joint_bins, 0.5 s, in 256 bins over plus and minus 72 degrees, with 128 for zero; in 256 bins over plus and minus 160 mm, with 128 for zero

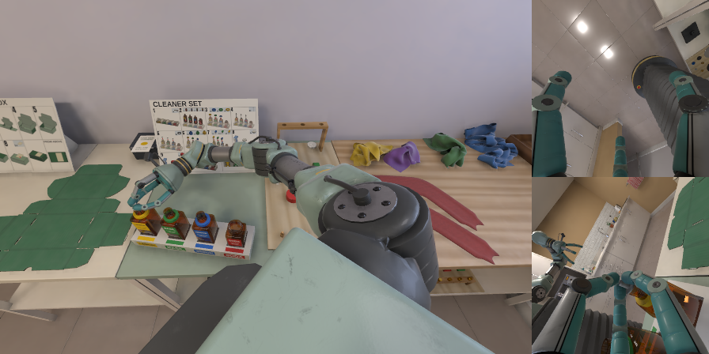R joints 57 34 -71 53 -45 85 -131, 576 -108 175, 0 100 -8, 0 -8 -100, 5, tips 0 -10 146, 10 5 147, -9 5 147. L joints 130 86 -103 124 -128 142 -74, 304 430 348, 0 0 -100, 50 -87 0, 142, tips 0 82 147, 71 -41 147, -71 -41 147. Torso joints 426. Base. Head -52 47. Camera 74 -61 661, 41 -54 -74, -79 -61 0

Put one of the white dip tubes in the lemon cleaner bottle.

128 128 128 127 128 129 128 31 128 120 128 141 136 131 114 137 131 128 128 128 128 128 128 128 255 128 128 128 128 128 128 128 128 128 128 128 128 128 128 128
